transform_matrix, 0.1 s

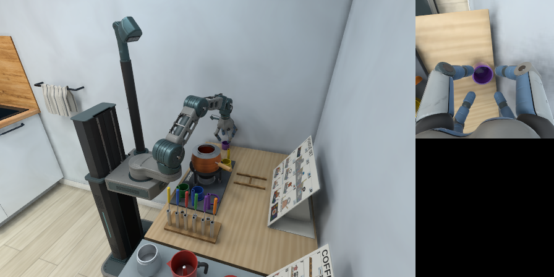R 381 493 940, 2 19 -98, 81 58 13, 69, tips 0 -44 157, 44 0 157, 0 44 157, -44 0 158. Base. Camera 656 -794 1671, -26 83 -49, 95 30 0
matrix: -0.591 0.807 0.022 0.381 0.795 0.577 0.187 0.493 0.138 0.128 -0.982 0.940; gripper: 0.069; thumb: 0.000 -0.044 0.157; index: 0.044 0.000 0.157; middle: 0.000 0.044 0.157; ring: -0.044 0.000 0.158
base: 0.000 0.000 0.000

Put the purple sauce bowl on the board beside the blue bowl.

matrix: -0.620 0.784 0.026 0.381 0.772 0.603 0.203 0.497 0.144 0.146 -0.979 0.929; thumb: 0.000 -0.045 0.157; ring: -0.044 0.000 0.157
